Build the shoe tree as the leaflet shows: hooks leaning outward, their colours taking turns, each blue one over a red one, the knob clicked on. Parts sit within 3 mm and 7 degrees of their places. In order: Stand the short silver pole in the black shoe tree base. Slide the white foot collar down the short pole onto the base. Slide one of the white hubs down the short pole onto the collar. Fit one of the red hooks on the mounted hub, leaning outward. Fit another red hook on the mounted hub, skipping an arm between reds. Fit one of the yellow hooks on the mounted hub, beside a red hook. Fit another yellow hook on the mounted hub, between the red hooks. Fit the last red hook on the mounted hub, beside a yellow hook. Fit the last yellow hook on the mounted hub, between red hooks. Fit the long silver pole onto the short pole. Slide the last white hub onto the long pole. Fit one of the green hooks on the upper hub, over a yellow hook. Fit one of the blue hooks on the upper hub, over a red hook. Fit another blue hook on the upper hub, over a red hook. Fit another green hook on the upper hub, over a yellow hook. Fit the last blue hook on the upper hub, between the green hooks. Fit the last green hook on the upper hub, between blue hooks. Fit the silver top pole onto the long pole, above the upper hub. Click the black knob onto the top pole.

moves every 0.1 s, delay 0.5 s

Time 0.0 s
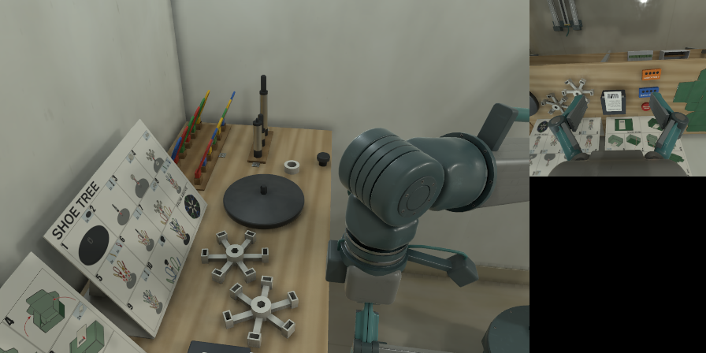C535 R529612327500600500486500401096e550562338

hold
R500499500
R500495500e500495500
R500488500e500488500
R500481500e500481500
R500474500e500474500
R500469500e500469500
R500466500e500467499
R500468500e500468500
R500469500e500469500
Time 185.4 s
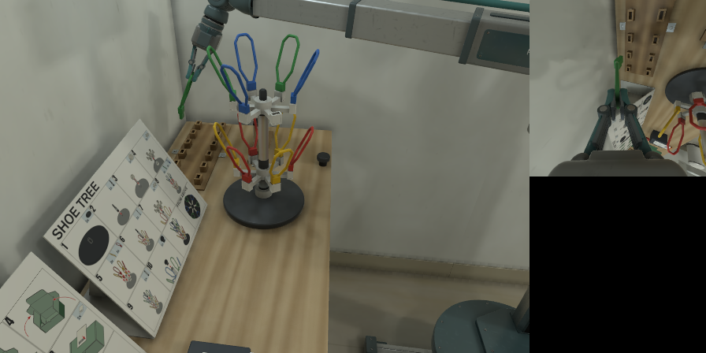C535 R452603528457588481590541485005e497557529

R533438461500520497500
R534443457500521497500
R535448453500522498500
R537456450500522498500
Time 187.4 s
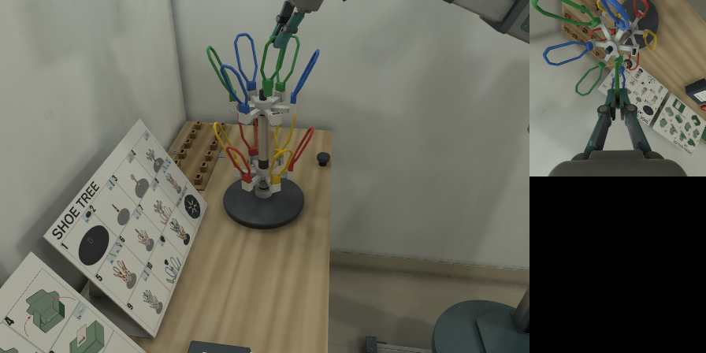C535 R511567453461589522538538416005e556524441

hold
hold
R499501501499500499500
R499503501
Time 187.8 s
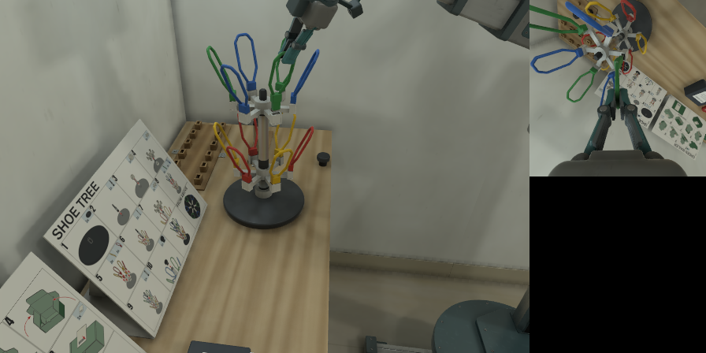C535 R512570452461589523537538415005e558528438

R499506501
R500508501
R500509501
R500510500
R500510500
R500510500
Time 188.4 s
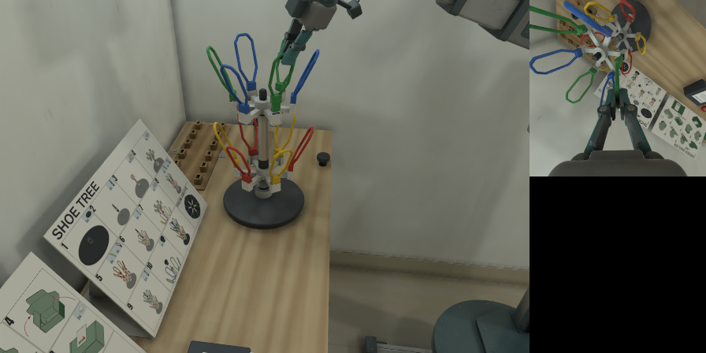C535 R512571452462590522537537415005e557528439

R500509500
R501507500
hold
R500502500
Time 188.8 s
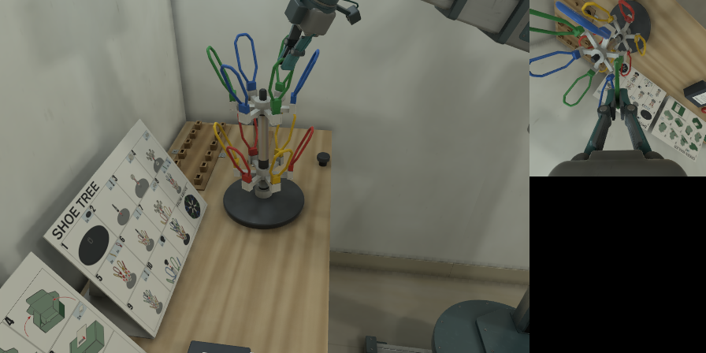C535 R512575452462590522537537415005e557531439

hold
hold
R500500500
hold
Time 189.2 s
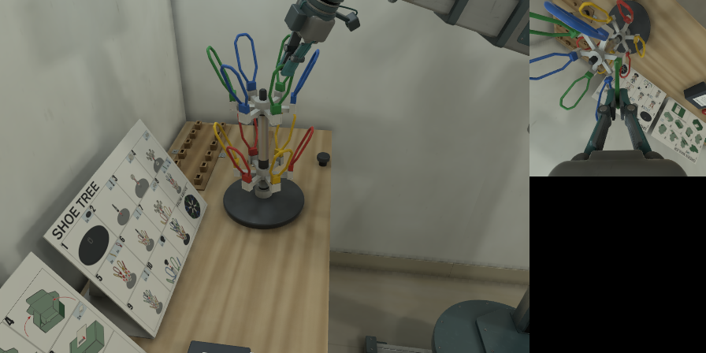C535 R512577452462590522537537415005e557533439

R500500500500500500518
hold
R500500500
hold
hold
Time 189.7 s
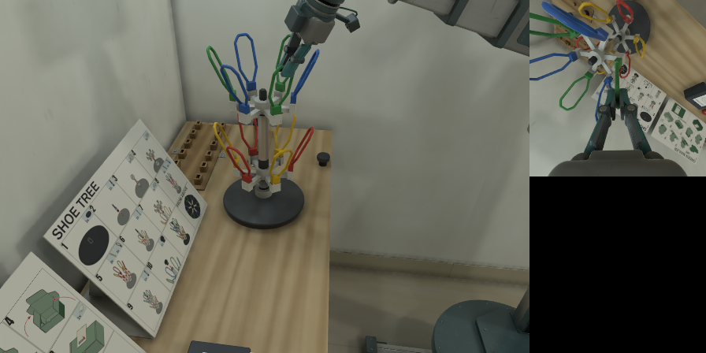C535 R512577452462590522537537415005e557533439

hold
R501499500
R502496499
R504492498
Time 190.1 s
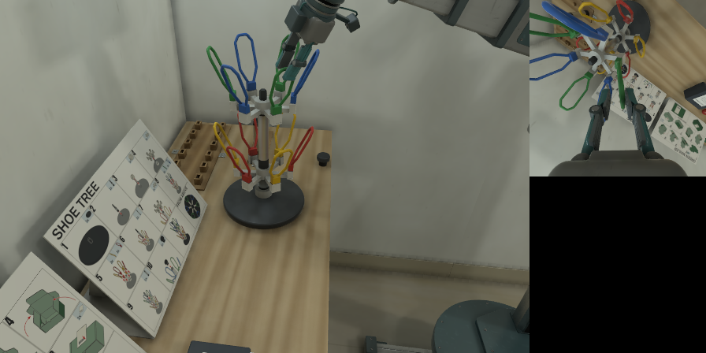C535 R512577452462590522537537415024e557533439

R506486497
R507482496
R508480495
R506481501
R503482511499501500500
R497484528498502499500
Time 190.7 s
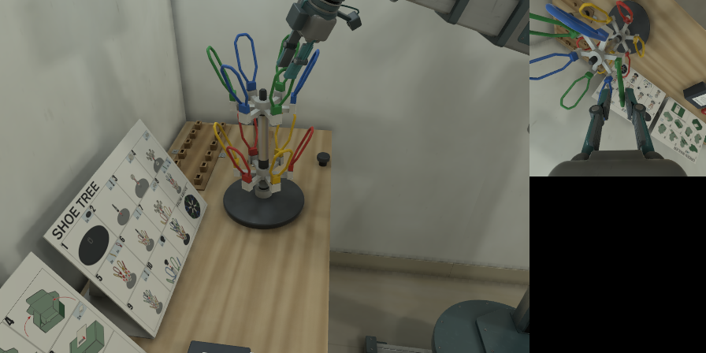C535 R513575452462590522537537415024e558531439

R491484546497504498500
R487485560496505497522
R485488568495506497500
R485492571494507496500
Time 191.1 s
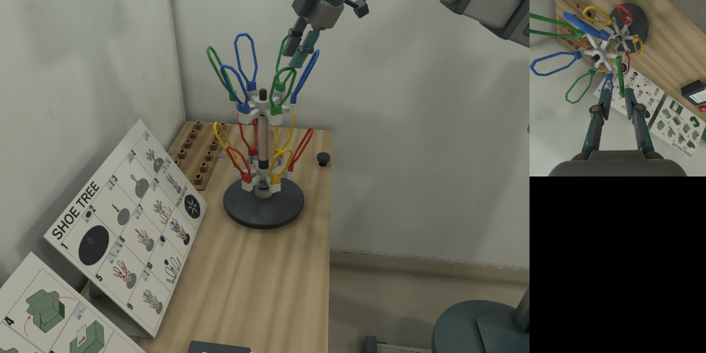C535 R515569452462590522537536415024e560526439

R485497573494509496500
R484504573493510495500
R484512572493510495500
R485521569493511494500
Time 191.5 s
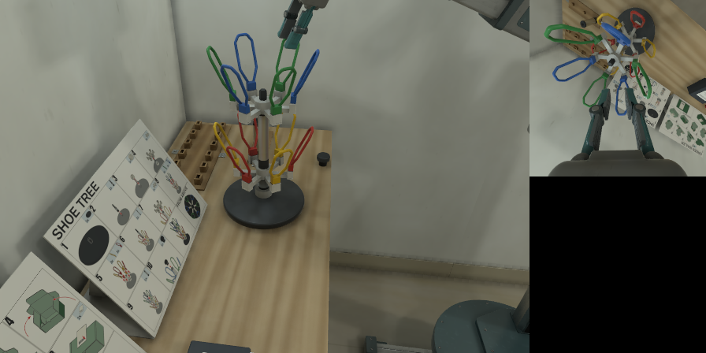C535 R511564469465592520534532411024e554521454

R486530565494511494500
R488539560494511494500
R489545553494511494500
R490551547494511494500
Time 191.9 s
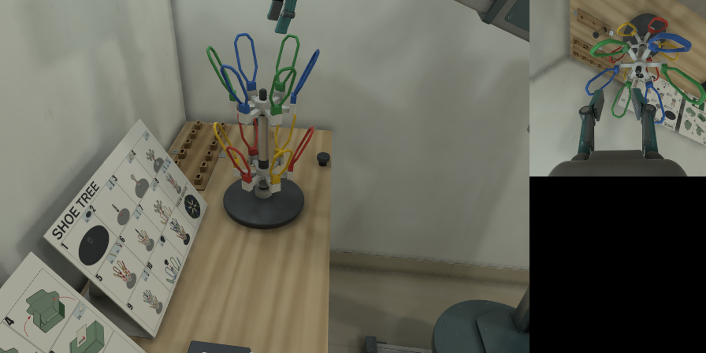C535 R506565495473595515525522406046e545519477

R491556541495511494500
R491562537495511494500
R491567533495511494500
R492570528495511494500
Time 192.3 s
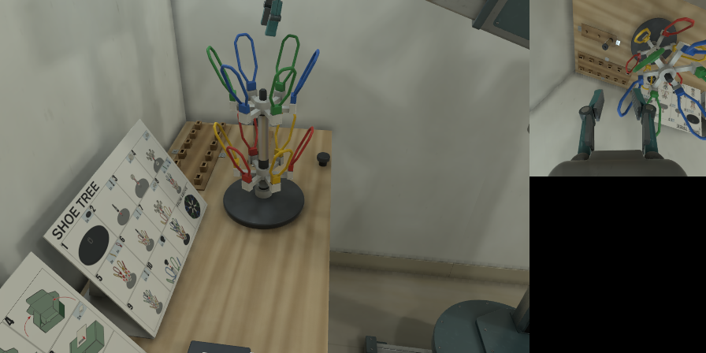C535 R502576513480597511515514402046e535527497

R492572523495510494500
R492573519496510494500
R492574515497509494500
R492574511497508495500
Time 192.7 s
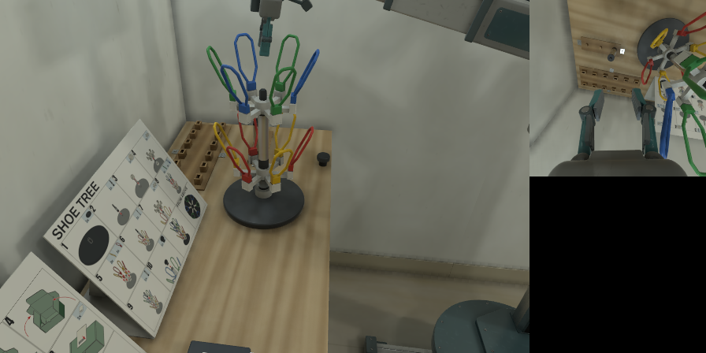C535 R499595526488599507504507400046e528543511

R494571508498507496500
R495560505498505497500
R497544503
R499526501
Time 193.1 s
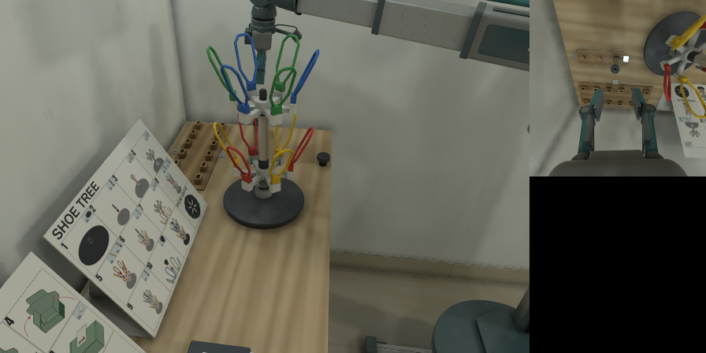C535 R496622533497600502491502400046e521563520

R500512500
hold
hold
hold
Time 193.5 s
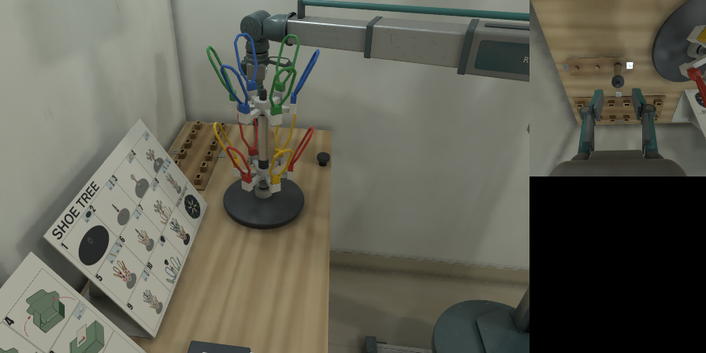C535 R494640535500600500486500401046e516582523

R499503500
R499507499
R499513499
R500517499
R500520500
R500521500
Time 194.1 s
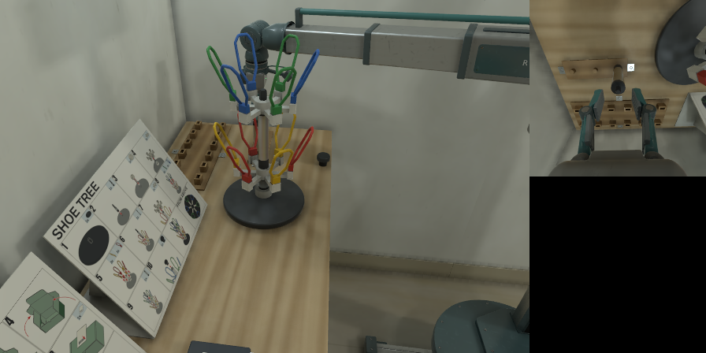C535 R494643535500600500486500401046e516584523

R500521500
R500520500
R500516500
R500512500
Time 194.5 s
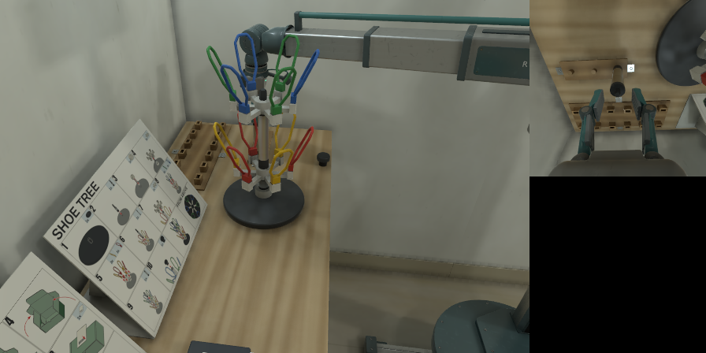C535 R494647535500600500486500401046e516589523

hold
hold
hold
R500500500500500500460
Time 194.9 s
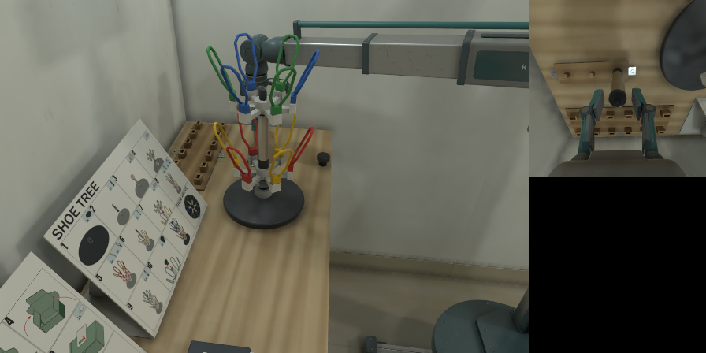C535 R494655535500600500486500401046e516595523

R500500500500500500460
R500500500500500500460
hold
R500500500500500500463
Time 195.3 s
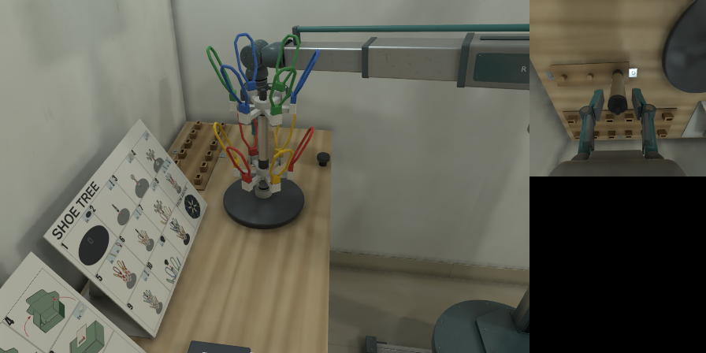C535 R494656535500600500486500401046e516596523

hold
hold
hold
hold
hold
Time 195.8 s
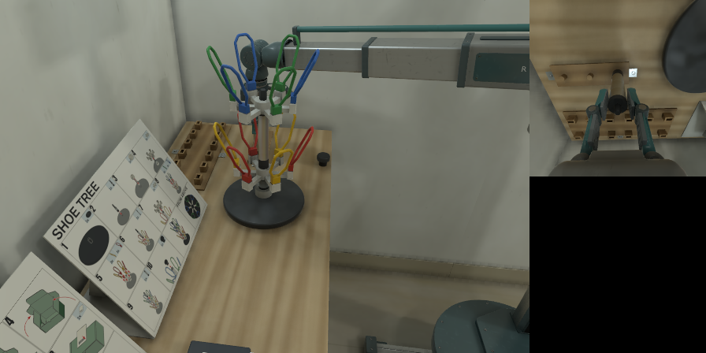C535 R494656535500600500486500401026e516596523

R500498500
R500494500
R500489500
R500483500
R500475500
R500467500
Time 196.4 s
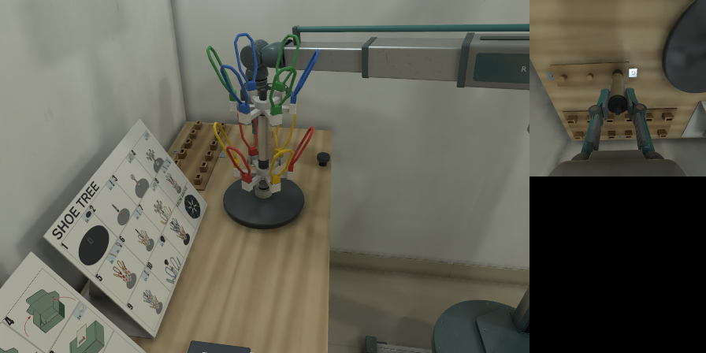C535 R494656535500600500486500401026e516596523

R500455500
R501444499
R501434499
R502426498
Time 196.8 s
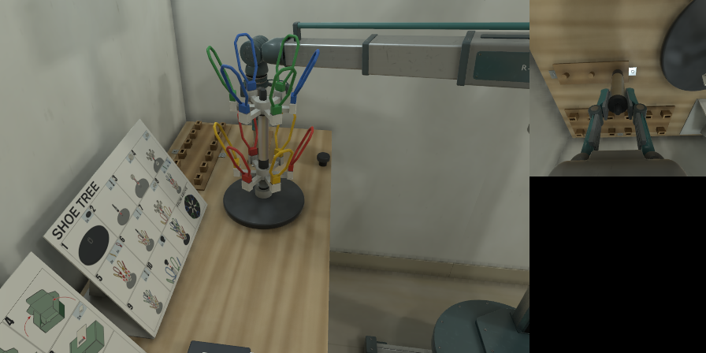C535 R494650535500600500486500401026e516592523

R502421496
R504419494
R506419490
R509420486
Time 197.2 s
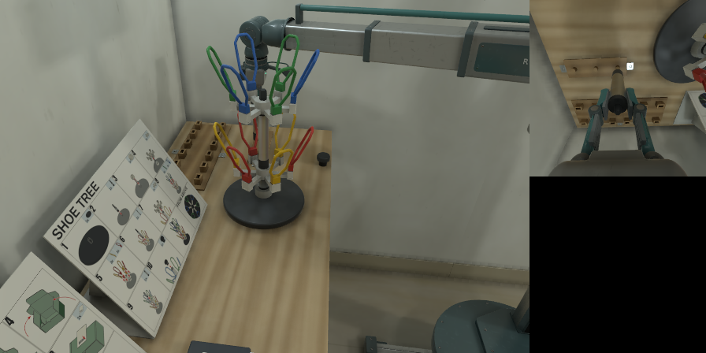C535 R494635535500600500486500401026e516577523

R512423479500499500500
R514426473
R514431468
R513436465500499500500
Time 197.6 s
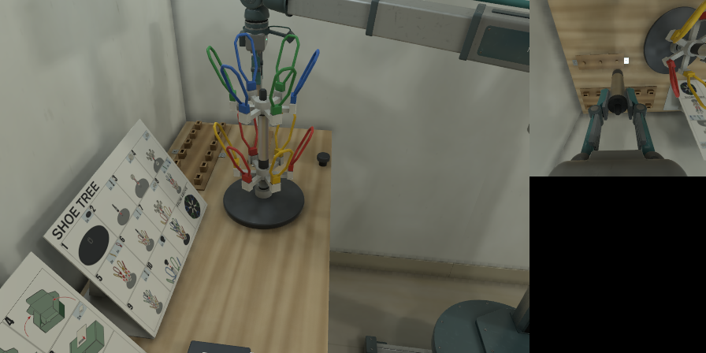C535 R495609533500600500486500401026e517554521

R510442459
R506448454
R502458448500499499500
R499468444
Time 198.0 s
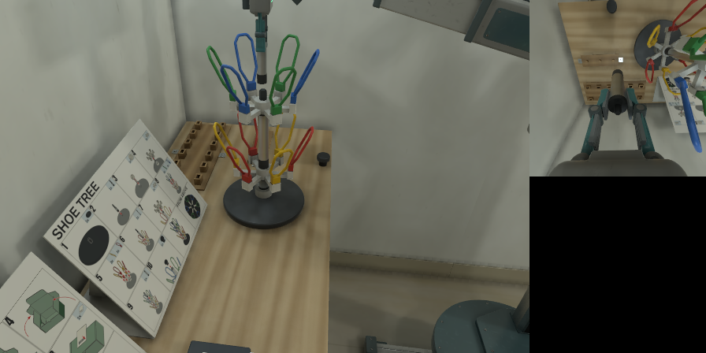C535 R500581524500600500487500401026e522532514

R497480440499498500500
R495490436
R494501437
R494511441
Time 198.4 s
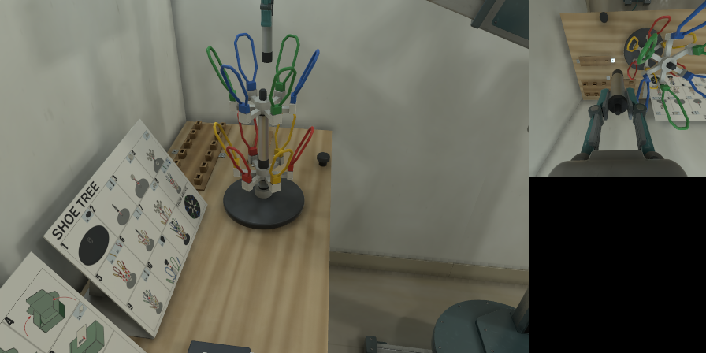C535 R502566511500600501487501401026e524517501

R495521455
R497526470
R498524484500500500500
R499519493
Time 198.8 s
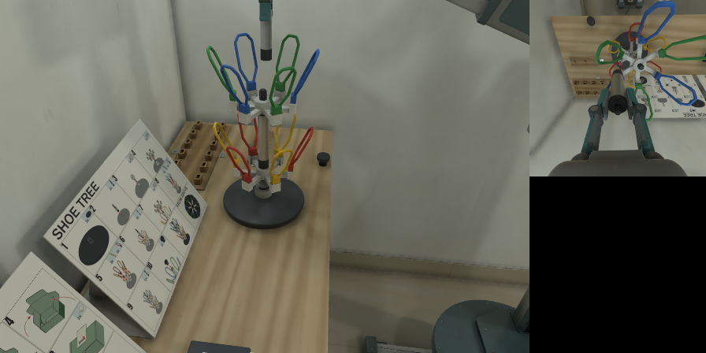C535 R501561490500600500489500401026e523512483

R500511498
R500505500
hold
hold
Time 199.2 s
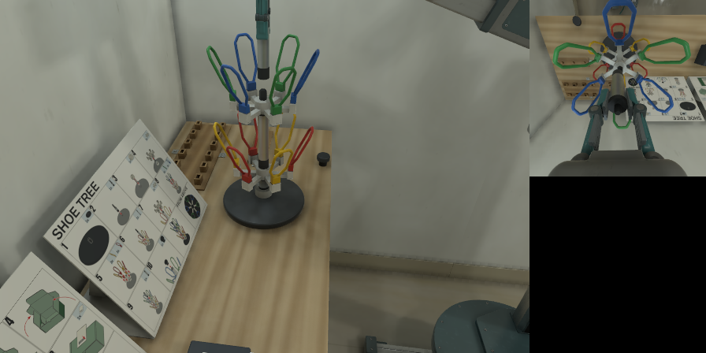C535 R499569478500600500489500401026e523519473

hold
R500501500
R500502500
R500505500500499500500
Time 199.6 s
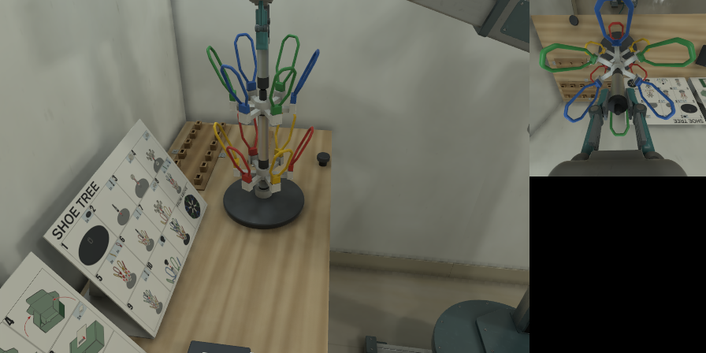C535 R499571478500600500489500401026e523522472

R500507500
R500508500
R500508500
R500509500
R500510500
R500511500
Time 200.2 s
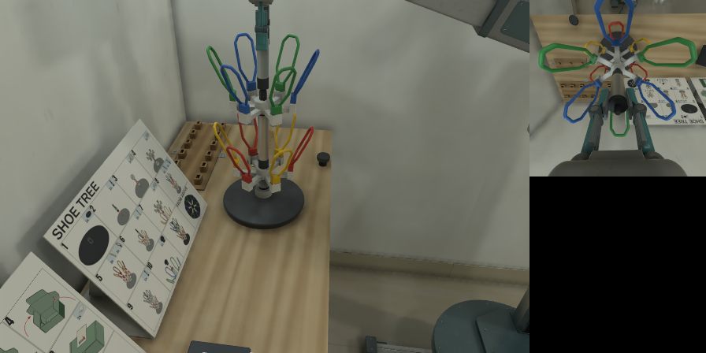C535 R499572478500600500490500401026e523523472

R500510500
R500509500
R500507500
hold
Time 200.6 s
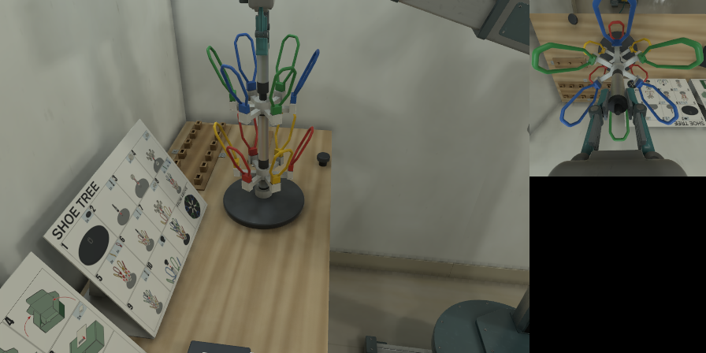C535 R499575478500600500490500401026e523525472

hold
hold
R500500500500500500520
hold
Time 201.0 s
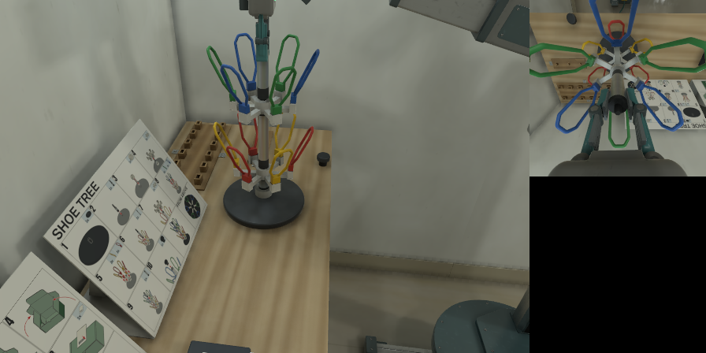C535 R499578478500600500490500401026e523528472

hold
hold
hold
hold
hold
